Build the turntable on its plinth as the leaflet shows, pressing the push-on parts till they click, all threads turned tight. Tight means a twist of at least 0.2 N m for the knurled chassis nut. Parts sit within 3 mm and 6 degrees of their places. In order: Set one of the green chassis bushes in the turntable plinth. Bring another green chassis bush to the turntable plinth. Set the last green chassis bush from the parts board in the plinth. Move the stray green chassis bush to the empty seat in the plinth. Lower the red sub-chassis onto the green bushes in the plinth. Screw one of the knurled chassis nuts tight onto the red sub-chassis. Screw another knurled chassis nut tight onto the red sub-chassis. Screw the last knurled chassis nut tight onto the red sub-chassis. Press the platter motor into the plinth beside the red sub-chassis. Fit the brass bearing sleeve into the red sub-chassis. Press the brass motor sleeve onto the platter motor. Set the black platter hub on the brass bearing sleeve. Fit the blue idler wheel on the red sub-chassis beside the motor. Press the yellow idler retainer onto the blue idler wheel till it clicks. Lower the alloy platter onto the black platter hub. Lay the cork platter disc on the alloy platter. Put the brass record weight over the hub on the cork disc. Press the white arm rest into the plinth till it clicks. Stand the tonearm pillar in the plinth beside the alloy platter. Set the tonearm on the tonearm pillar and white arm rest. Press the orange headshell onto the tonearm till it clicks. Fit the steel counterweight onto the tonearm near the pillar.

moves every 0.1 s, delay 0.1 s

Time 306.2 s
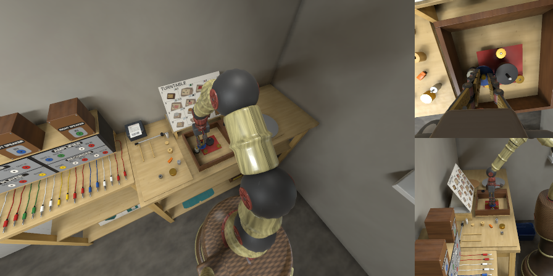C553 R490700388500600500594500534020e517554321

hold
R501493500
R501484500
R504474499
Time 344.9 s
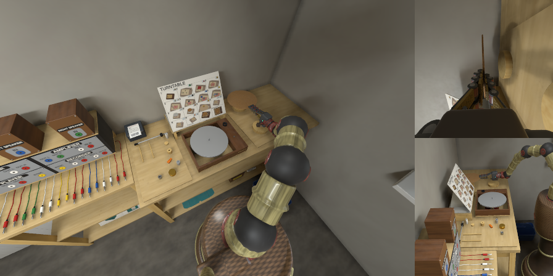C554 R584694463450502587501600498003e586612341

R519493454501497501500
R518494455501497500500
R518494455501497500500
R516493453501497501500
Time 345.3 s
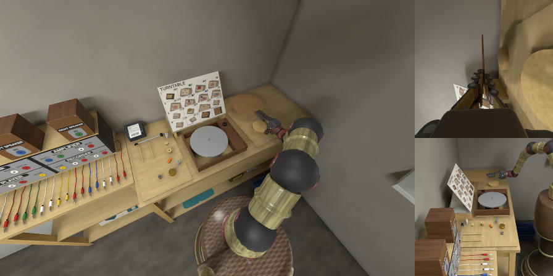C554 R593691444447501585501600499003e592606332

R513494451501497501500
R507493451501497500500
R499494451501496500500
R489494453500495500500
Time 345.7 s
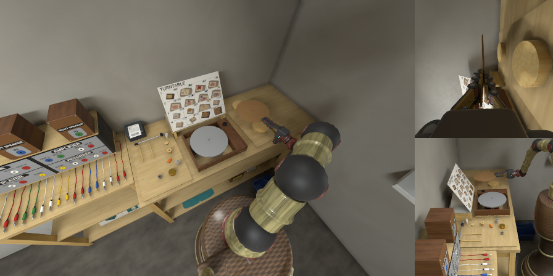C553 R597689424444500583501600500003e597601323

R479495455500493501500
R470496460501492501500
R462497466501491500500
R458498472500491500500
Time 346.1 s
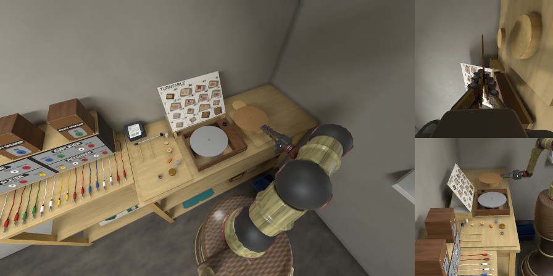C553 R588688406437500578500600500003e595595317

R455498476500492500500
R453499478500493500500
R453499479500493500500
R453499479501493500500
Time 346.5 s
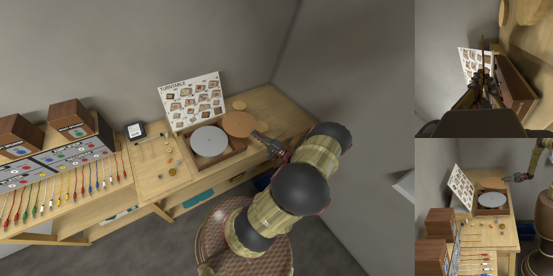C553 R569688396429501571501600500003e589591316

R453499480501493501500
R453498480500493501500
R453499479500493500500
R455499480500492500500
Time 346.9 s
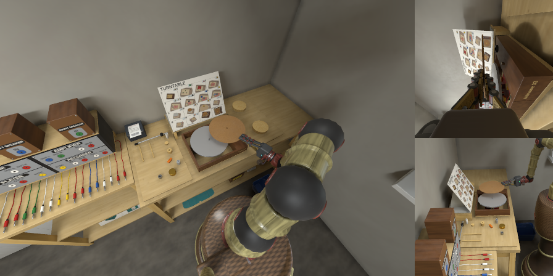C553 R549688388423500564500600500003e581588317

R458500481500492500500
R465501484500493500500
R473501488501496500500
R479502490
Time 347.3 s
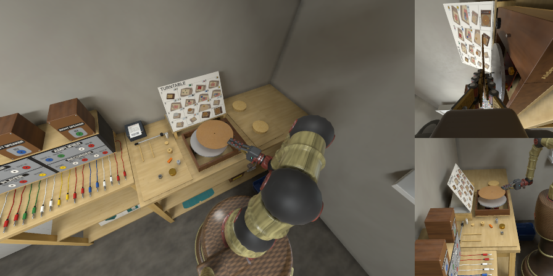C553 R533688381417501556501600500003e575588319

R484504492500499501500
R489504494
R495504497
R499503498
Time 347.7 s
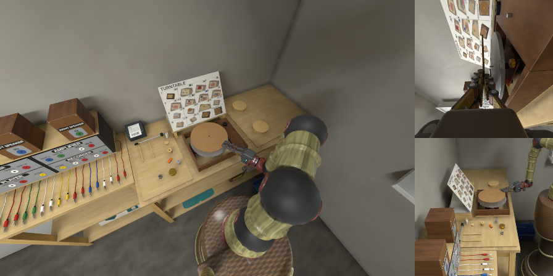C553 R527691378417500555500600500003e574589321

R500502499
hold
hold
R499498498
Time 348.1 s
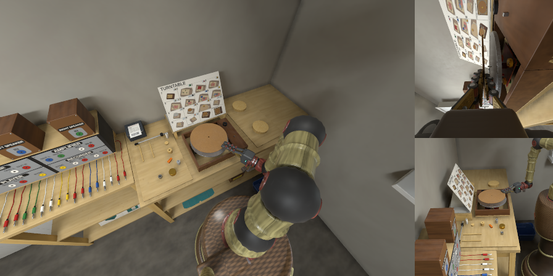C553 R527692378417500555500600500003e574590321

hold
hold
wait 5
R501501499
R503504498
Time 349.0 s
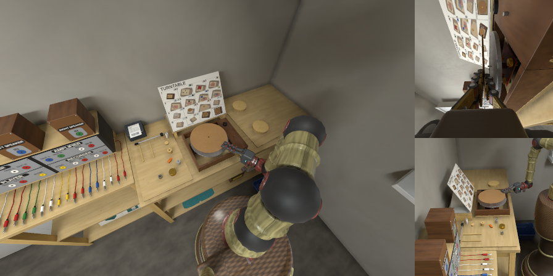C553 R527692378417500555500600500003e574591321

R503505498
R501504499500500499500
R499501499499500498500
R499499498498500497500
